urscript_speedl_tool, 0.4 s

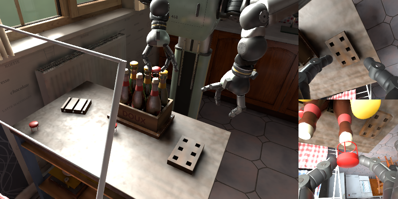R 48 393 791, -1 88 -48, 100 -3 -8, 32, tips 0 -26 145, 23 80 144, 0 23 146, -23 78 145. L 291 450 615, -5 99 9, 46 11 -88, 51, tips 0 35 145, 23 -101 131, 0 -33 147, -23 -103 129. Base. Camera 702, 3 57 82, 100 -5 0

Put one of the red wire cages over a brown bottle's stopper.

speedl(in_tool([0.006, -0.002, 0.016, 0.00, 0.00, 0.00]), a=5) # right
rq_move(220) # right
set_thumb([0.000, 0.000, 0.000]) # right
set_index([0.000, 0.000, 0.000]) # right
set_middle([0.000, 0.000, 0.000]) # right
set_ring([0.000, 0.000, 0.000]) # right
speedl(in_tool([0.000, 0.000, 0.000, 0.00, 0.00, 0.00]), a=5) # left
rq_move(151) # left
set_thumb([0.000, 0.000, 0.000]) # left
set_index([0.000, 0.000, 0.000]) # left
set_middle([0.000, 0.000, 0.000]) # left
set_ring([0.000, 0.000, 0.000]) # left
set_base([0.000, 0.000, 0.000])
